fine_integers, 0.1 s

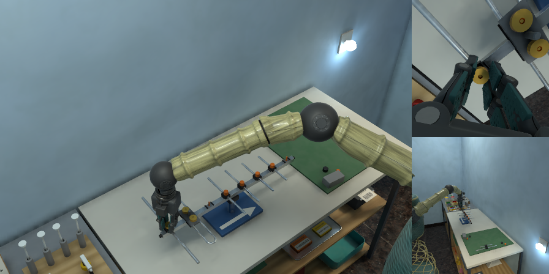R 816 307 952, 0 0 -100, -93 -37 0, 20. Base. Camera 51 966 2231, 50 -55 -67, -74 -67 0
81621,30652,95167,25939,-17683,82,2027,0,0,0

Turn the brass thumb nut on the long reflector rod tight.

81454,30783,95320,26932,-16136,81,3527,3,0,1
